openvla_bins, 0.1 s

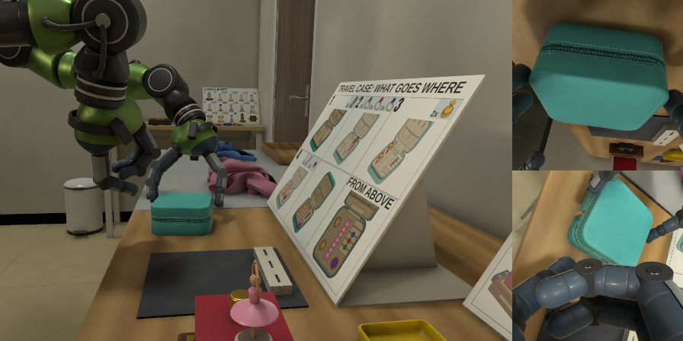R -173 8 604, 20 63 75, 68 -64 36, 0, tips 0 -26 146, 12 -23 102, -12 -23 102. L -128 47 718, -8 93 -35, 100 9 2, 104, tips 0 61 146, 12 -59 146, -12 -60 147. Base. Camera 1040, 3 -98 -20

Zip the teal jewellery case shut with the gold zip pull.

127 129 139 128 128 128 0 128 128 128 128 128 128 128 128 128 128 128 128 128 128 128 174 128 125 128 128 125 128 128 130 128 128 128 128
